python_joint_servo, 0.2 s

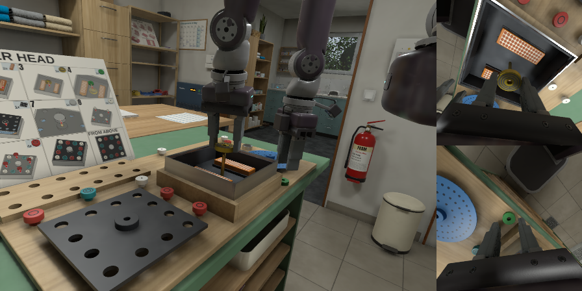R joints -33 37 33 109 0 1 -21, 312 -24 70, 1 1 -100, -81 59 0, 35. L joints -9 24 46 93 31 16 -93, 410 104 115, 5 -15 -99, 95 32 0, 43. Torso joints 851. Base. Camera 121 534 262, 56 -78 -28, -80 -60 9
right.servo_j([-0.580, 0.637, 0.581, 1.900, 0.002, 0.010, -0.361])
right.gripper.move(0.035)
left.servo_j([-0.151, 0.410, 0.800, 1.616, 0.548, 0.282, -1.623])
left.gripper.move(0.043)
torso.move(0.851)
base.move(0.000, 0.000, 0.000)

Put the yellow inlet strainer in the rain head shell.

right.servo_j([-0.581, 0.637, 0.582, 1.901, 0.002, 0.010, -0.360])
left.servo_j([-0.150, 0.415, 0.814, 1.604, 0.562, 0.276, -1.639])
left.gripper.move(0.031)
